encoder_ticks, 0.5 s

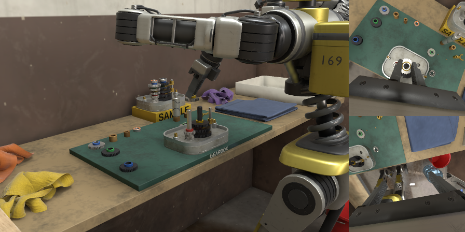R joints 123 72 -87 129 -59 110 -117, 280 -270 1139, 0 0 -100, 0 -100 0, 110. L joints 97 27 -97 133 -114 99 122, 364 86 995, 48 14 -87, 28 -96 0, 24. Torso joints 426. Base. Camera -356 856 1228, 69 -66 -28, -70 -72 -3
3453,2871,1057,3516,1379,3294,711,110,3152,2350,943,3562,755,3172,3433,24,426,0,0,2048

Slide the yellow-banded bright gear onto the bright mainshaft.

3454,2871,1058,3515,1380,3296,712,110,3147,2409,907,3626,723,3166,3454,0,425,0,0,2048
